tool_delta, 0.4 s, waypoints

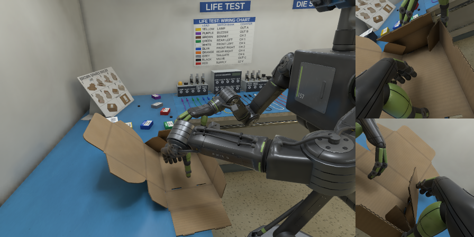R 32 373 760, -44 89 -13, -86 -45 -25, 96, tips 15 -10 124, 22 110 122, 4 106 125, -12 107 122, -28 104 102. L 2 411 584, 13 98 15, 39 9 -92, 68, tips 15 -8 125, 21 -90 125, 4 -92 125, -12 -91 121, -28 -90 109. Base. Camera 1365, -2 38 93, 100 4 0

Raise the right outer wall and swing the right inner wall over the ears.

R502498500500500500490t500501501i500488504m500500500r500500500l501500499 L471546454527545456468t500486500i500520500m500521500r500521500l500516501
